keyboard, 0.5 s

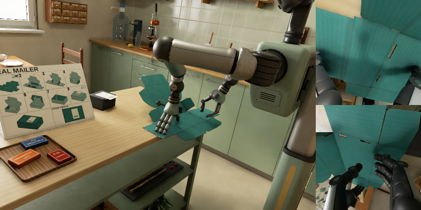R 340 496 1288, -44 90 -1, 78 37 -50, 29, tips 0 -24 145, 23 22 147, 0 23 147, -23 22 147. L 130 562 1170, -2 100 -1, 50 2 87, 126, tips 0 103 125, 23 -102 128, 0 -103 128, -23 -103 128. Base. Camera 1380, 4 35 93, 99 -12 0

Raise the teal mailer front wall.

R> d17 f11 s33 k2 e4 l2 z11 thumb 0 -6 0 index 0 6 0 middle 0 7 0 ring 0 7 0 L> middle 0 1 1
